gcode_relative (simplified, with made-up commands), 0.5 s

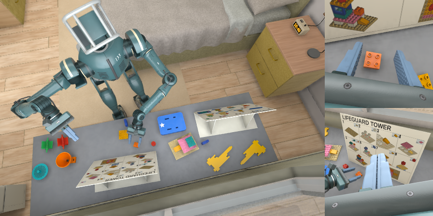R 464 -314 418, 80 18 -58, 22 -98 1, 0. L 545 -106 64, 50 -53 -68, -72 -69 1, 54. Base. Camera 832 -37 1256, -32 17 -93, 51 86 -2

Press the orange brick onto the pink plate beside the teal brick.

T1 G91 G1 X0.0 Y0.0 Z0.0 A0.0 B0.0 C0.0 S5.0
T2 G91 G1 X2.5 Y2.7 Z-19.0 A-0.2 B0.4 C0.5 S54.3
